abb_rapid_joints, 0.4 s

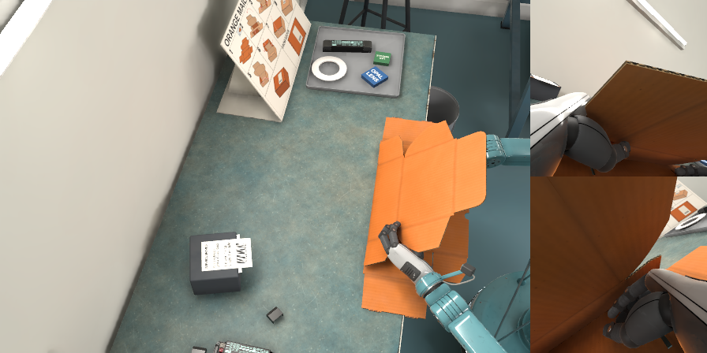R joints 0 12 -19 122 -2 -27 89, 505 -86 821, 53 81 -25, 84 -55 1, 8, tips 15 36 125, 21 59 126, 4 58 125. L joints 33 52 -53 111 66 11 45, 504 90 861, 18 -96 -23, -93 -8 -36, 3, tips 16 -44 121, 21 -58 123, 5 -65 125. Torso joints 205. Base. Camera 577 889 2114, 18 -57 -80, -97 -23 -5
T_ROB_R: MoveAbsJ [-0.3,11.8,-18.7,122.1,-2.2,-27.3,89.4], vmax, fine, tool0;
T_ROB_R: g_MoveTo 7.8;
T_ROB_R: Set_thumb [15.4,35.5,124.6];
T_ROB_R: Set_index [21.0,58.6,125.5];
T_ROB_R: Set_middle [4.2,58.0,124.7];
T_ROB_L: MoveAbsJ [32.9,52.1,-53.5,111.5,66.2,11.2,45.2], vmax, fine, tool0;
T_ROB_L: g_MoveTo 3.1;
T_ROB_L: Set_thumb [15.9,-43.6,120.7];
T_ROB_L: Set_index [20.6,-58.0,123.5];
T_ROB_L: Set_middle [4.6,-65.4,125.3];
Set_torso [204.5];
Set_base [0.0,0.0,0.0];

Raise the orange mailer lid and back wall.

T_ROB_R: MoveAbsJ [-0.3,11.8,-18.8,121.0,-2.2,-27.7,89.3], vmax, fine, tool0;
T_ROB_R: g_MoveTo 13.8;
T_ROB_R: Set_thumb [15.5,35.4,124.7];
T_ROB_R: Set_index [21.6,58.7,125.9];
T_ROB_R: Set_middle [2.1,69.6,128.9];
T_ROB_L: MoveAbsJ [25.7,40.4,-28.3,114.2,65.4,-24.9,57.3], vmax, fine, tool0;
T_ROB_L: g_MoveTo 0.0;
T_ROB_L: Set_thumb [17.1,-47.7,119.9];
T_ROB_L: Set_index [21.1,-55.3,122.5];
T_ROB_L: Set_middle [4.6,-58.9,123.4];
Set_base [0.1,0.2,0.0];
